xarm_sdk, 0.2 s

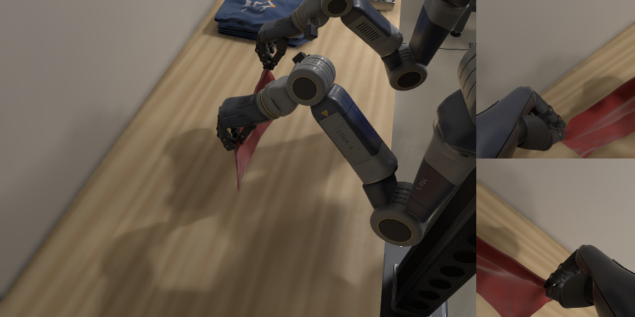R 473 -128 204, 13 0 -99, 99 1 13, 0, tips 15 38 126, 22 50 126, 4 50 125, -13 47 122, -28 49 109. L 471 143 204, 14 0 -99, -99 -1 -14, 0, tips 14 -37 126, 22 -49 125, 4 -50 125, -12 -47 122, -28 -49 109. Base. Camera 280 662 778, 22 -61 -76, -95 -31 -3
right.set_servo_cartesian([473.2, -128.0, 203.8, 172.4, 0.1, 90.4])
right.set_gripper_position(0)
right.move_thumb(15.3, 38.5, 125.5)
right.move_index(21.9, 50.0, 125.6)
right.move_middle(3.8, 50.2, 125.1)
right.move_ring(-12.7, 47.3, 121.8)
right.move_little(-27.9, 49.3, 109.3)
left.set_servo_cartesian([470.6, 142.7, 203.5, -172.2, 0.0, -89.5])
left.set_gripper_position(0)
left.move_thumb(14.0, -37.0, 125.6)
left.move_index(21.6, -49.5, 125.3)
left.move_middle(4.2, -49.9, 125.4)
left.move_ring(-12.4, -46.9, 121.6)
left.move_little(-28.0, -49.1, 109.5)
base.move(0.0, 0.0, 0.0)

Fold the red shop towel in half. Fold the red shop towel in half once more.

right.set_servo_cartesian([473.4, -128.2, 203.6, 172.4, 0.1, 90.4])
right.move_thumb(16.5, 53.5, 120.7)
right.move_index(20.6, 42.1, 122.8)
right.move_middle(4.5, 47.7, 123.8)
right.move_ring(-12.7, 47.8, 121.7)
left.set_servo_cartesian([470.8, 142.9, 203.4, -172.2, 0.1, -89.5])
left.move_thumb(16.3, -53.1, 120.7)
left.move_index(20.4, -41.8, 122.5)
left.move_middle(3.8, -46.8, 124.3)
left.move_ring(-12.4, -46.8, 121.6)
left.move_little(-27.8, -49.8, 109.4)
